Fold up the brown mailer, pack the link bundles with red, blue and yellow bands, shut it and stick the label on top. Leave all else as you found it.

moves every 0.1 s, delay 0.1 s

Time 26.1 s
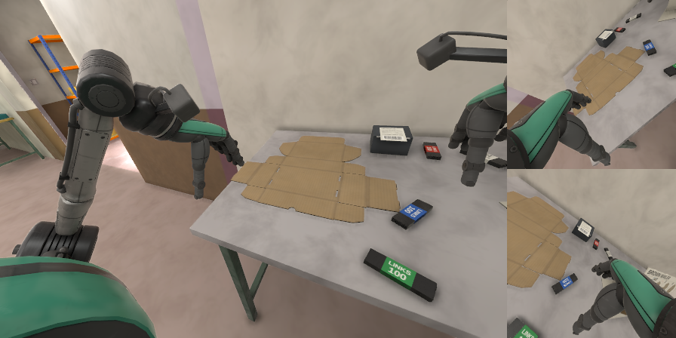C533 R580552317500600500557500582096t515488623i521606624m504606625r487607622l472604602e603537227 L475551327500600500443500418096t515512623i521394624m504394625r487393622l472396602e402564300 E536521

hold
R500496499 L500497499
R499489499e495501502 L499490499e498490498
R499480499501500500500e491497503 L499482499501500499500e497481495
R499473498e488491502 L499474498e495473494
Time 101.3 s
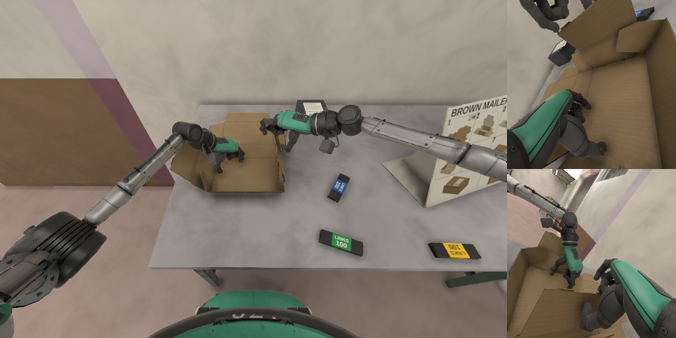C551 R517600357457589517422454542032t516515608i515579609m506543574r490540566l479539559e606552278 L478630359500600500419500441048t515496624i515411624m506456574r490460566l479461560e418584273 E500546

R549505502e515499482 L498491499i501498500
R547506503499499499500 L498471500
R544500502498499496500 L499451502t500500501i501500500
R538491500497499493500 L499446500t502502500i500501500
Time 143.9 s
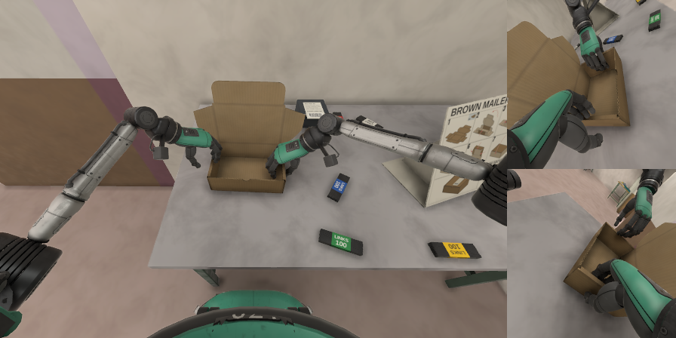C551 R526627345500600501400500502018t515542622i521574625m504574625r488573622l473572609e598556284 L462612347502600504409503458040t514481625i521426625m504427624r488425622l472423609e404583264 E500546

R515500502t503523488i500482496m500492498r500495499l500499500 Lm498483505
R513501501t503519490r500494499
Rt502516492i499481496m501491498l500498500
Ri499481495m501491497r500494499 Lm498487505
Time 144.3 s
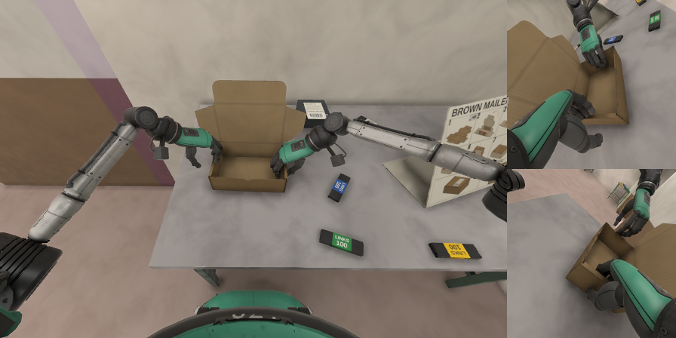C551 R529626345499600501400499501009t516550620i521573625m504573624r487572621l473572609e600555283 L462612347502600504409504458042t514481625i521426625m504424625r488425622l472423609e405583264 E500546

Rm500493498r500494499l500498500
Rt502511495 Lm498488505
Rm500493498
R503502502t501509496i500487497m500495499r501495499 Lm499489505
Rt501503498i500496499m500498499r500499500 Lm499490505
R502503502t500500499i500501500m500501500r500501500l500501500
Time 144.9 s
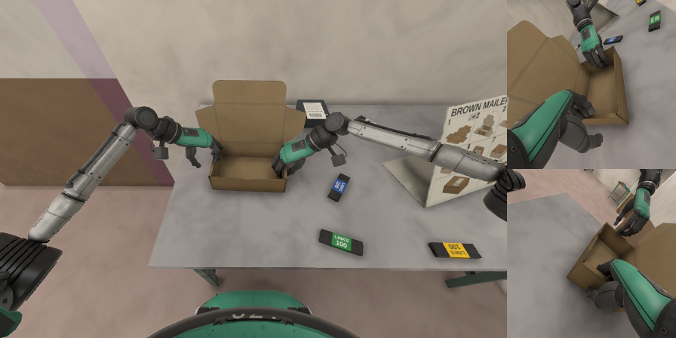C551 R529626344500600500400500501005t516551620i521571625m504571624r487570621l473570609e600555283 L462612347503600504409504458042t514481625i521426625m504424625r488425622l472423609e405583264 E500546

R501503502t500499500i500501500m500501500r500501500l500502500 L498517500m499491505
R500502502t500498500i500501500m500501500r500502500l500503500
R500495502t500497500i500501500m500502500r500502500l500503500
R499486502t500490502i500505500m500506500r500505500l500505500 Lm499491505
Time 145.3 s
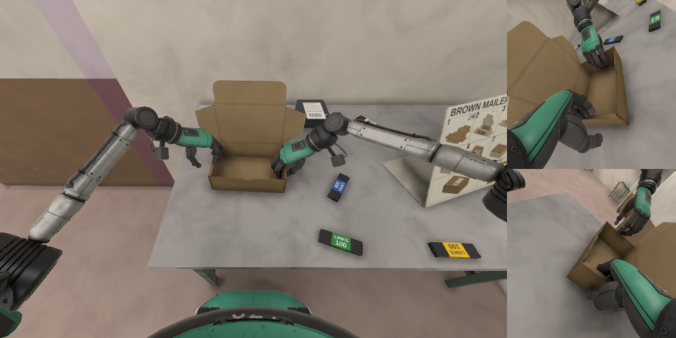C551 R529626344500600500400500502010t515549619i521574625m504574625r487573622l473573609e600555283 L462612347503600504409504458041t514481625i521426625m504425625r488425622l472423609e404583264 E500546

R499475502t499478504i500508500m500509500r500506500l500505500
R499468502t499477504m500506500r500504500l500502500
R500467502500504500500t500482502i500501500m500501500r500501500 Lm499492505
R500473502499509500500t500490501i500497500m500497500r500498500e511485495
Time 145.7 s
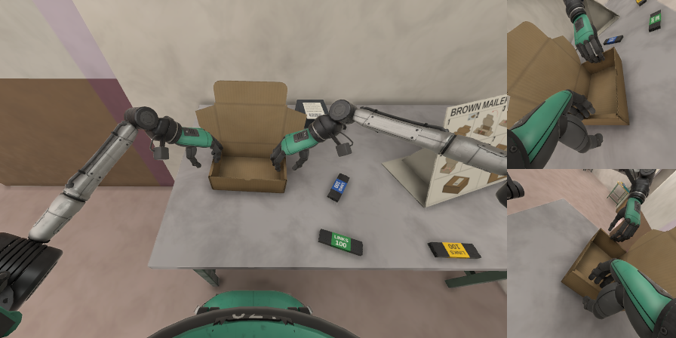C551 R529616344500600501400500502039t515528623i521582625m504582625r487578622l473577609e601552283 L462612347503600504409504458041t514481625i521426625m504424625r488425622l472423609e404583264 E500546

R501483502499519500500t500495501i500496501m500496501r500496500e514486491 Lm499493505
R501492501499526500500t500497501i500496501m500495501r500497500e515487489
R501499501499529500500i500496500m500495500e515491487 Lm499493505
R501504501500527500500
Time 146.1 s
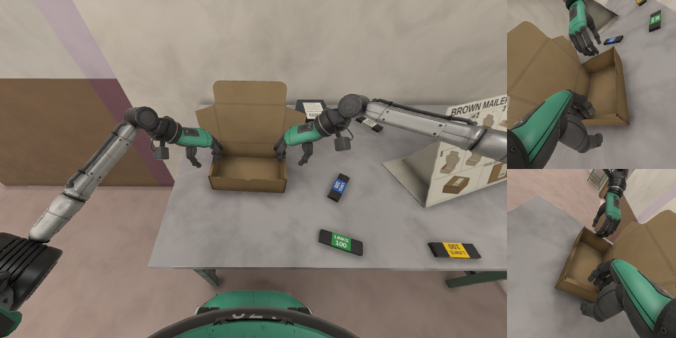C551 R530609344500600500405500530042t515520625i521577626m504576625r487575622l473577609e607546279 L462612347503600504409504458041t514481625i521426625m504425625r488425622l472423609e404583264 E500546

R500509502500519500500
R499513502500510500500i500499500
R498515502
R499513502499501500500
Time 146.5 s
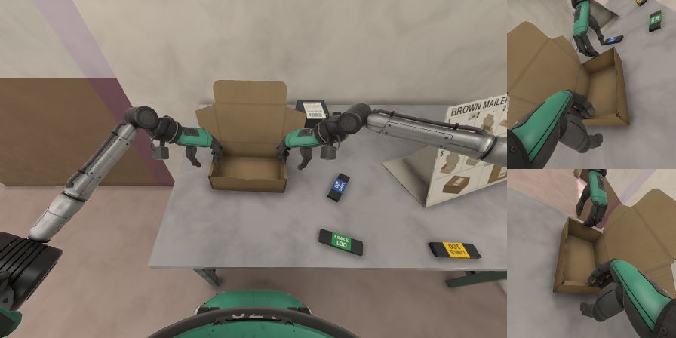C551 R530612344500600501414500551040t515520625i521575625m504574625r487575622l473577609e610545276 L462611347503600504409504458041t514481625i521426625m504425625r488425622l472423609e404583264 E500546

R500513502m500501501
R501516501m500503502 Lm500494505
hold
Lm500495504
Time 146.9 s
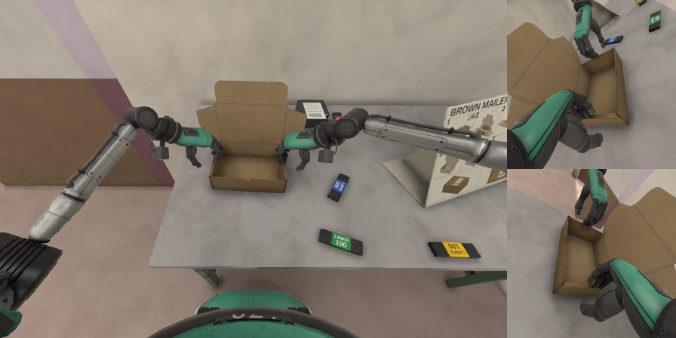C551 R530614345499600502414498552038t515520625i521574625m504571622r487575622l473577609e609547277 L462611348503600504409504458042t514481625i521426625m504424626r488425622l472423609e405583265 E500546

R502514500
Rm500506505 Lm499496503
R502514500
R502515500m500507506
R501517500m500508507 Lm500497503
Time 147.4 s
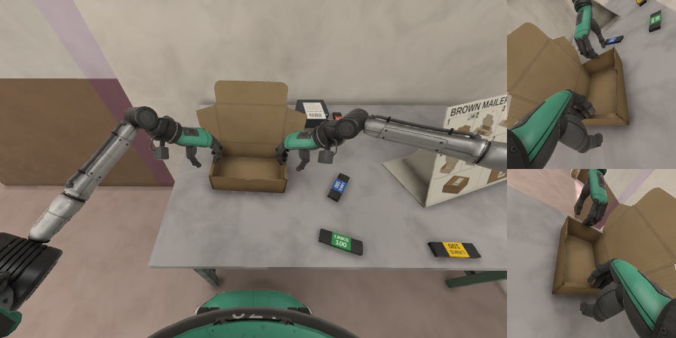C551 R529614345498600503414497552038t515520625i521574625m504570622r487575622l473577609e609547277 L462611348503600505409505458042t514481625i521426625m504424626r488425622l472423609e404583265 E500546

Rm500509507
Rm500512508
R503517499m500514508 Lm500498503
Rm499516508
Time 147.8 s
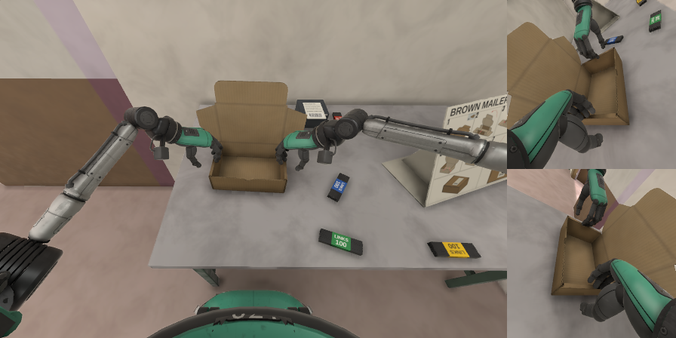C551 R529614345498600503414497552037t515520625i521574625m505569622r487575622l473577609e609547277 L462611348503600505409504458042t514481625i521426625m504424626r488425622l472423609e404583265 E500546

Rm499517507
Lm500499503
Rt500499500m499518506 L497517501t501501500i500498500m500497503r500498500l500499500
R503508499t500494500i500506500m499525505r500506500l500506500 L497508500t501507499i500493500m500491502r500493500l500494500
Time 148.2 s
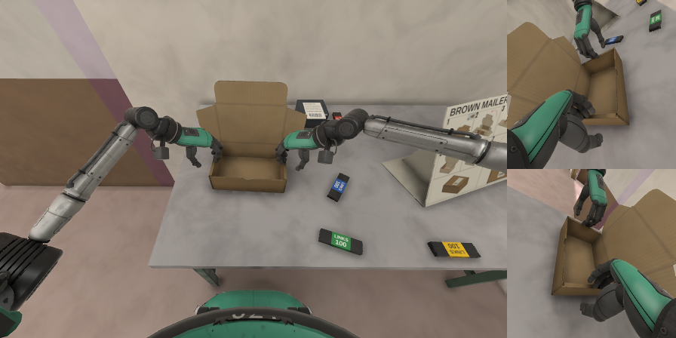C551 R529613345498600504414496552038t515520625i521574625m504570624r487575622l473577609e609547277 L462611348503600504409504458042t515481625i521425625m504424626r488425622l472423609e404583265 E500546

R503495498496499498500t500488500i500512500m499529505r500512500l500511500 L497495499t500512500i500488500m500484502r500487500l500488500
R505482495497498498500t500484500i500516500m499536502r500515500l500514498 L497482494t500516500i500484500m501477501r500484500l500485498
R508470489498496499500t500483500i500517500m500527496r500516500l500514496 L497470488498502501500t500517500i500483500m501476498r500483500l500486496
R514462476499494499500t501484499i500513500m500508496r500513499l499513495e516481482 L495464474499503501500t500516499i500483499r500487500l501490496
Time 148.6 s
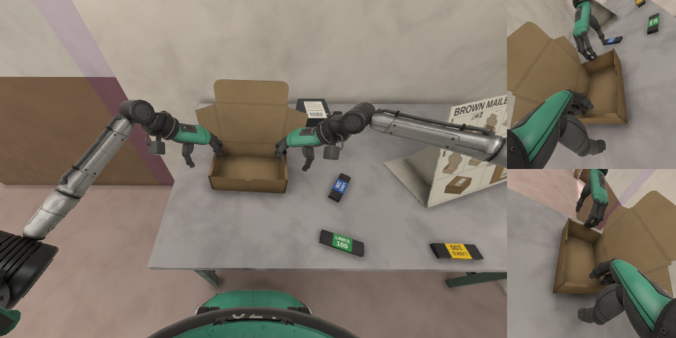C552 R532607341500600501413499550082t515503625i521592626m503607627r487592622l473593608e613544272 L461605343500600501409501458080t515498625i521407626m504400627r488406622l472406607e402580263 E500546

R519460466499491500500t501485498i500513499m501501499r501512500l499512495 L494463463499504500500t500514498i500488499r500489500l500492496
R524460461500489500500t500490498m500498500 L493464456499505500500i500493499r500493500l499493496
R525462461499489500500i500505499r500506500 L492466455499505500500r500494500l499495497
R518474472499492499500m500499500r500504500 L494477467499504500500
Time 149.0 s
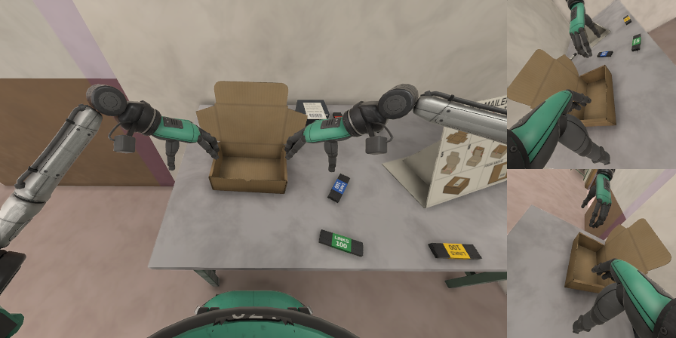C551 R539593329499600501408499539096t515488623i521605625m504607625r488603622l472603603e619539264 L459592330500600501407500463096t515512623i521394624m504393625r487395622l472397603e396578260 E500546

R508489487 L497490485
hold
R500501502
hold
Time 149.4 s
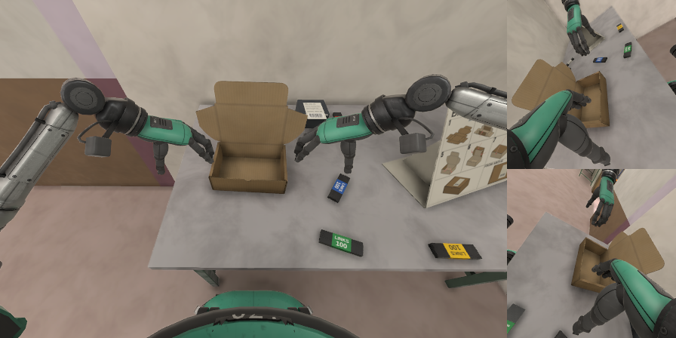C551 R542588324500600500406500534096t515488623i521606624m504607625r488607622l472603603e623536257 L458588324500600500406500466096t515512623i521394624m504393625r487393622l472396602e392575255 E500546

hold
L500500498
R500499497 L499499498
R500499497 L499499498
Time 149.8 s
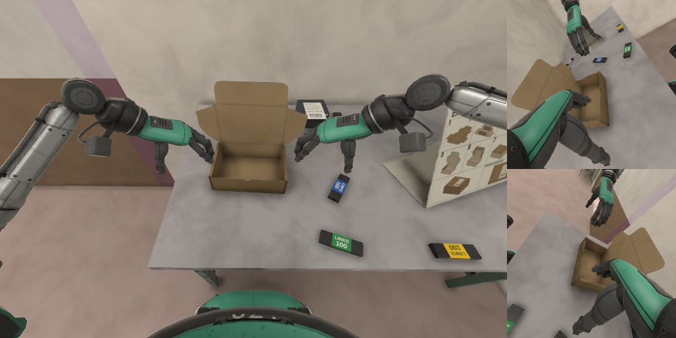C551 R542588324500600500406500534096t515488623i521606624m504607625r488607622l472603603e623536257 L458588323500600500406500466096t515512623i521394624m504393625r487393622l472396602e392575255 E500546

hold
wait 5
Li501500500r500505501
Li502500500r500527498l501513506
Li502500500m501500500r501559478l505546503
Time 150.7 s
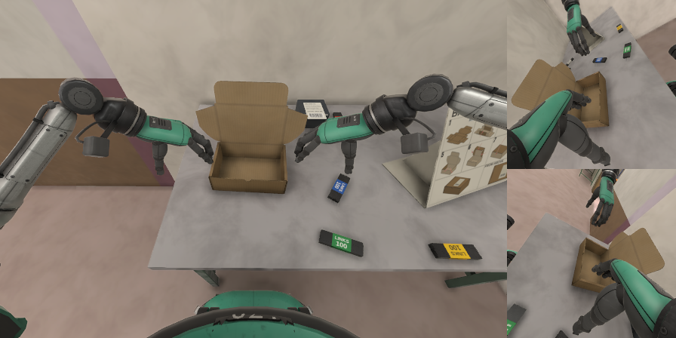C551 R542588323500600500406500534096t515488623i521606624m504607625r488607622l472603603e623536257 L457588323500600500406500466096t515512623i522395624m504393625r488397623l472396602e392575255 E500546

Li502499500m502500500r502557453l508563478
Lr503532450l505546454
Ll503516458
Ll500501482
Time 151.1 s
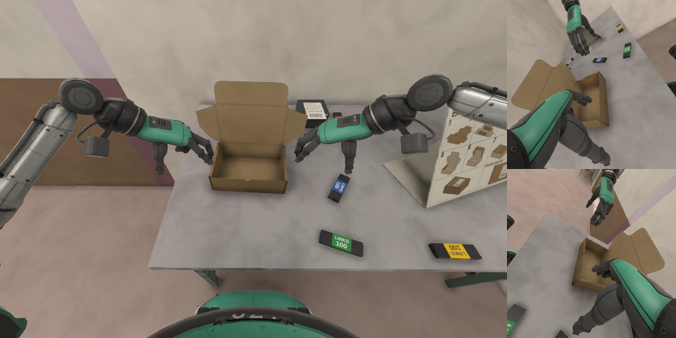C551 R542588323500600500406500534096t515488623i521606624m504607625r488607622l472603603e623536257 L457588323500600500406500466096t515512623i524395624m506393625r490460573l479462571e392575255 E500546

Lr500500497l501500497
Lr500500498l500500498
hold
Ll500500498
Ri501500500r500495501l500501500 Ll500500499
Ri502500500m501500500r500471499l501486505
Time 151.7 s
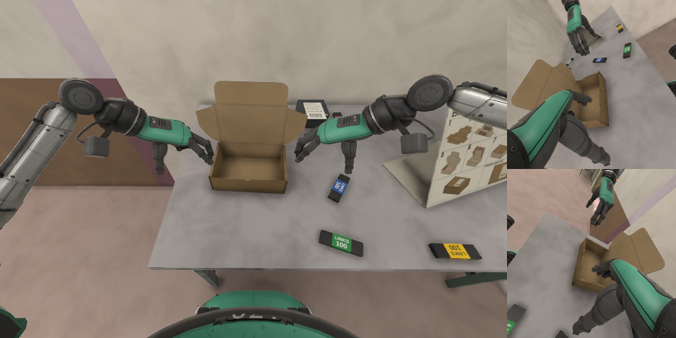C551 R542588323500600500406500534096t515488623i521606624m504607625r488607622l472603603e623536257 L457588323500600500406500466096t515512623i524394624m506393625r490460566l478461561e392575255 E500546

Ri502500500m502500500r501440477l505455502 L500500500
Ri502500500m502500500r502443451l507439477
Rr502471452l505455454
Rr501493473l502484461
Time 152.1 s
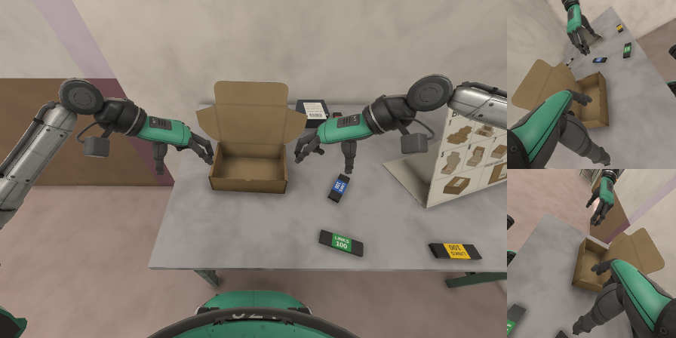C551 R542588323500600500406500534096t515488623i523606624m506607625r489546597l476555602e623536257 L457588323500600500406500466096t515512623i524394624m506393625r490460566l478461560e392575255 E500546

Rr501499492l500500479
Rr500500498l501500496
Rr500501496l501500497
hold
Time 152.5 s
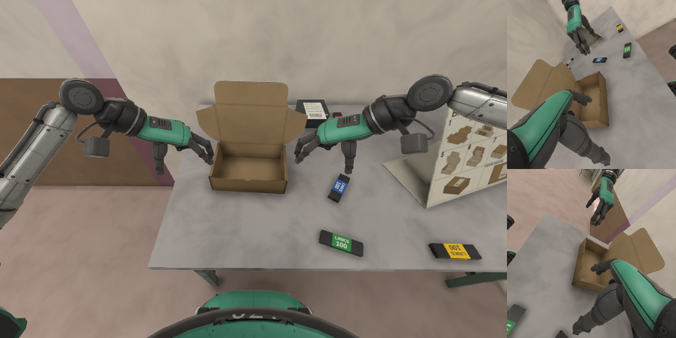C551 R542588323500600500406500534096t515488623i524606624m506607625r490540570l479538562e623536257 L457588323500600500406500466096t515512623i524394624m506393625r490460566l478461560e392575255 E500546

Rr500500498
Rr500500499
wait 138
R519518508500505501500t500510502i500492501m500494500
R537536516501510502500t500516502i500486501m500489500
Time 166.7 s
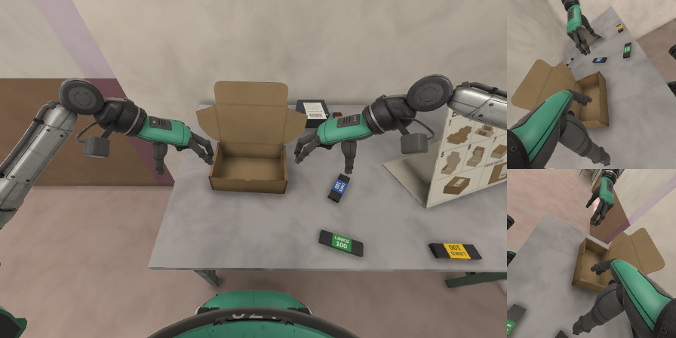C551 R542588323500600500406500535096t515488623i524605624m506606625r490540567l479539560e623537256 L458588323500600500406500466096t515512623i524394624m506393625r490460566l478461560e392575255 E500546

R548548521501512502500t500515501i500486500m500487500
R548547521501512501500t500510500i500495500m500488500
R548547521501512501500t500503499i500496500m500495500
R544543519501512501500t500502500m500495500
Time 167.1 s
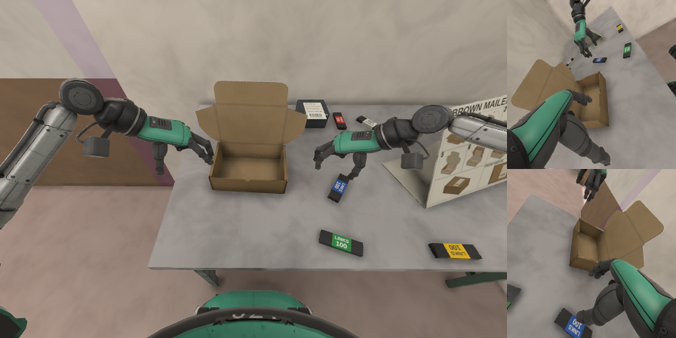C551 R561607332498600501413498550071t515505625i524591625m506591625r490540567l479539560e624540251 L457588323500600500406500466096t515512623i524394624m506393625r490460566l478461560e392575255 E500546

R528528512501508501500t500505500i500496500m500499500r500500499
R511511505t500501500i500499500m500498500
Rt500499500
hold
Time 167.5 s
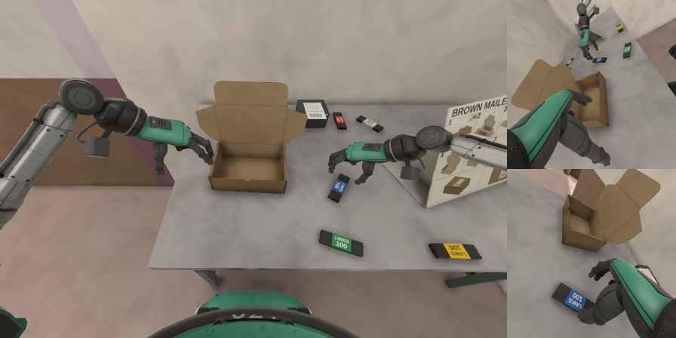C551 R571616336496600502418496558065t515508624i524587625m506589625r490540566l479539560e624542251 L457588323500600500406500466096t515512623i524394624m506393625r490460566l478461560e392575255 E500546

hold
hold
hold
hold
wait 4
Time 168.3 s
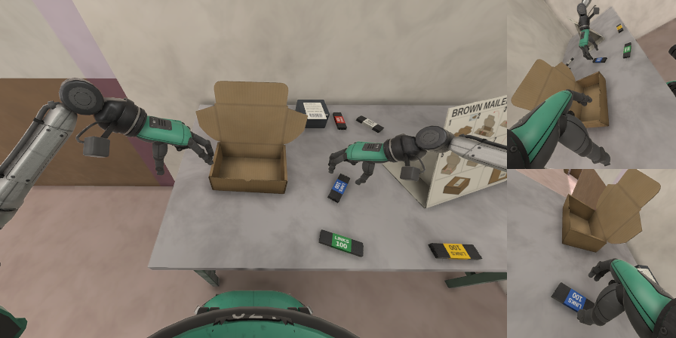C551 R571616336497600502418496557066t515506624i524587625m506588625r490540566l479539560e624542251 L458588323500600500406500466096t515512623i524394624m506393625r490460566l478461560e392575255 E500546

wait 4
R502514499t500501500i500498500m500498500
R504527498t500505500i500495500m500495500e498504505
R504531498i500495500
R503525500t500505500i500495500m500495500
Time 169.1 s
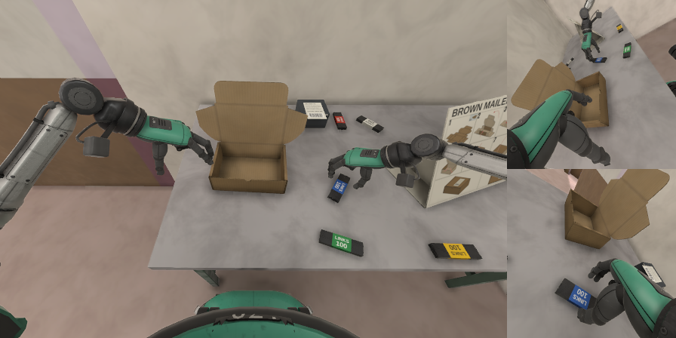C551 R572624335497600502418496557059t515510624i524583625m506584625r490540566l479539560e624543252 L458588323500600500406500466096t515512623i524394624m506393625r490460566l478461560e392575255 E500546

R501521499t500504500i500496500m500496500
R501518499t500508500i500496500m500496500l500500499
R500510500t500501500i500499500m500498500l499500500
R500504500t500506500i500496500m500496500l500500499
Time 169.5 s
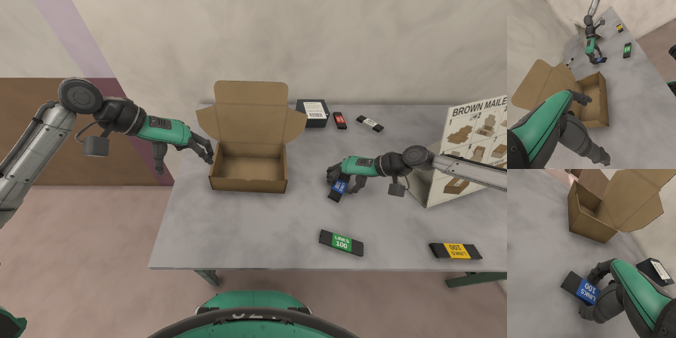C551 R573631335497600502418496557049t515515624i524579625m506580625r490540566l479539559e623545254 L458588323500600500406500466096t515512623i524394624m506393625r490460566l478461560e392575255 E500546

Rt499499500i500501500m501500500l500500501
Rt499499500i500501500m500501500l501500500
R500502500m500502500
Rt499498500
Rt499503500i500497500m500497500
